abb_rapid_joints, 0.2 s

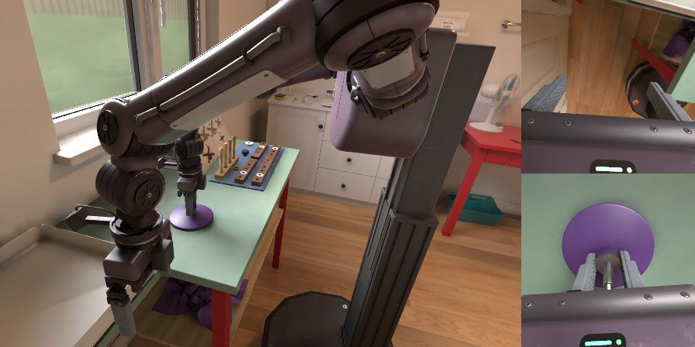R joints 73 -3 -97 52 -75 -10 137, 515 40 39, 0 0 -100, 12 -99 0, 32. L joints -37 118 8 100 -55 16 117, 424 464 155, 0 0 -100, 0 -100 0, 110. Torso joints 769. Base. Camera 212 782 568, 11 -89 -45, -98 -16 7
T_ROB_R: MoveAbsJ [72.9,-3.1,-96.5,51.7,-74.7,-10.2,137.2], vmax, fine, tool0;
T_ROB_R: g_MoveTo 31.5;
T_ROB_L: MoveAbsJ [-37.4,117.9,8.4,100.0,-54.6,16.2,116.6], vmax, fine, tool0;
T_ROB_L: g_MoveTo 110.0;
Set_torso [769.4];
Set_base [0.0,0.0,0.0];

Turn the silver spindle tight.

T_ROB_R: MoveAbsJ [72.9,-3.3,-96.5,51.3,-74.8,-10.2,137.6], vmax, fine, tool0;
T_ROB_R: g_MoveTo 47.6;
